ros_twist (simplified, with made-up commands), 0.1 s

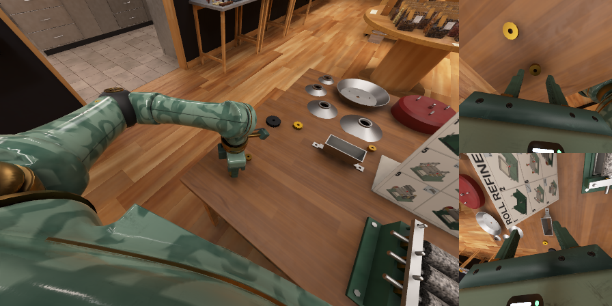R 527 -375 1148, 33 0 -94, -91 26 -32, 68. L 388 119 877, 0 0 -100, -87 -50 0, 45. Base. Camera 149 29 1321, 53 23 -82, 40 -92 0

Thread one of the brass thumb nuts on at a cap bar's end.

right_twist: {linear: {x: 0.000, y: 0.000, z: 0.000}, angular: {x: 0.00, y: 0.00, z: 0.00}}
right_gripper: {position: 0.068}
left_twist: {linear: {x: 0.000, y: 0.003, z: -0.113}, angular: {x: 0.00, y: 0.00, z: 0.00}}
left_gripper: {position: 0.045}
cmd_vel: {linear: {x: 0.000, y: 0.000}, angular: {z: 0.00}}
